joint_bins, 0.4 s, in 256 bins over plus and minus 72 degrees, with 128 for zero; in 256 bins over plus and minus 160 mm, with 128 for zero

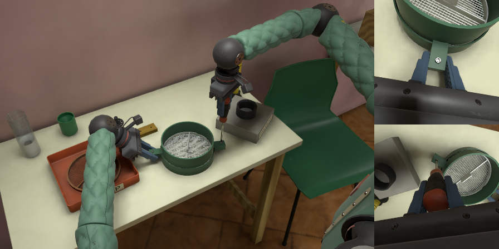R joints 101 43 -84 123 103 -97 -98, 604 -103 197, 0 -1 -100, 2 100 -1, 29. L joints 72 35 -71 87 119 -92 -82, 774 69 26, -50 -50 -71, -71 70 0, 26. Torso joints 513. Camera 190 665 940, 43 -59 -68, -81 -59 -1

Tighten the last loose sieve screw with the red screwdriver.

133 128 122 128 130 132 206 0 128 128 128 128 128 128 128 0 127
